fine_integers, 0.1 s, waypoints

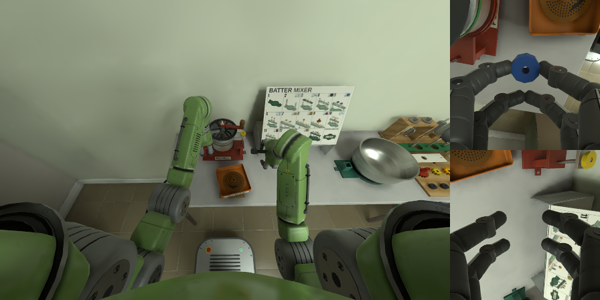R 464 -182 262, 47 1 -88, 88 1 47, 39, tips 18 -28 146, 18 27 146, -18 27 146, -18 -27 146. L 513 85 224, 0 -1 -100, -98 -19 0, 24, tips 19 20 146, 18 -20 146, -18 -6 142, -18 6 142. Base. Head 0 55. Camera 105 -1 809, 58 0 -82, 0 -100 0
46394,-18193,26175,19404,19599,4990,3852,1825,-2756,14640,1842,2696,14618,-1842,2748,14600,-1842,-2688,14622,51327,8540,22382,24153,-19961,199,2404,1851,2002,14608,1842,-2002,14587,-1842,-631,14162,-1842,614,14153,0,0,0,-49,9549

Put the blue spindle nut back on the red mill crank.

46423,-18176,26139,19408,19605,4994,3851,1818,-2815,14669,1842,2682,14621,-1842,2768,14603,-1842,-2677,14626,58278,5414,28758,26005,-17516,187,966,1851,616,14109,1842,-81,13878,-1842,-257,13912,-1842,182,13936,2,-5,-7,-35,9550
